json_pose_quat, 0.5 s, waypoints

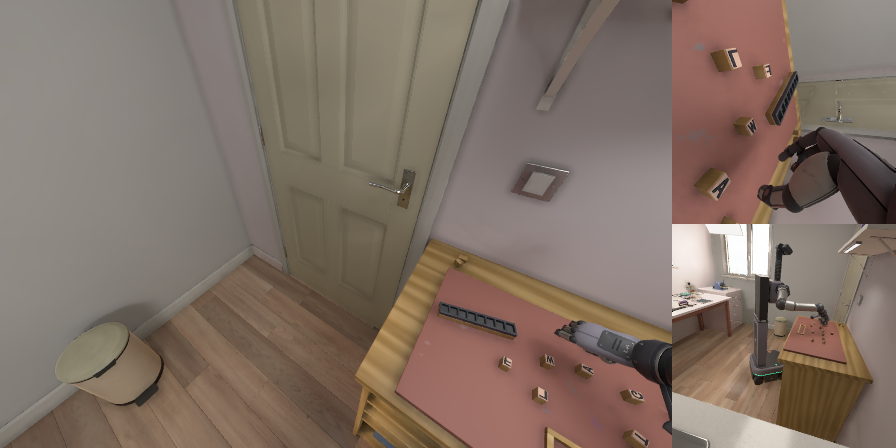R 354 -508 930, 41 -37 -83, 66 75 0, 23, tips 13 15 105, 13 64 105, 6 37 62, -9 34 55. Base. Head 0 40. Camera 134 -3 1442, 77 0 -64, 0 -100 0
{"arm": {"position": [0.354, -0.508, 0.930], "rotation": [0.270, 0.337, 0.896, -0.104], "gripper": 0.023, "thumb": [0.013, 0.015, 0.105], "index": [0.013, 0.064, 0.105], "middle": [0.006, 0.037, 0.062], "ring": [-0.009, 0.034, 0.055]}, "base": [0.000, 0.000, 0.000], "head": [0.000, 0.699]}

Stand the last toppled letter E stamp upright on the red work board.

{"arm": {"position": [0.540, -0.419, 0.930], "rotation": [0.272, 0.475, 0.822, -0.157], "thumb": [0.012, 0.014, 0.105]}, "head": [0.001, 0.700]}
